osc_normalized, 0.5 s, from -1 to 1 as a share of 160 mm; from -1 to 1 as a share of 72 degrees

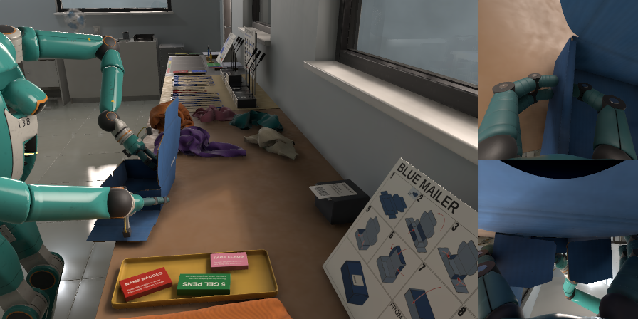R 415 -112 30, 0 87 -50, -100 -4 -7, 126, tips 0 -98 129, 12 98 131, -12 97 132. L 481 121 34, 67 -28 -69, -6 -94 33, 7, tips 0 14 129, 12 -8 128, -12 -14 130. Base. Camera 584 -1135 576, 13 92 -38, 99 -14 0

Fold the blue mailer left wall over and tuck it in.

[0.000, 0.000, 0.000, 0.000, 0.000, 0.000, -1.00, 0.000, -0.022, -0.014, 0.000, 0.010, 0.000, 0.000, 0.012, -0.006, -0.001, 0.011, -0.079, 0.242, -0.016, -0.004, 1.00, 0.000, 0.018, 0.016, 0.000, 0.000, 0.000, 0.000, -0.018, 0.014, 0.000, 0.000, 0.000]
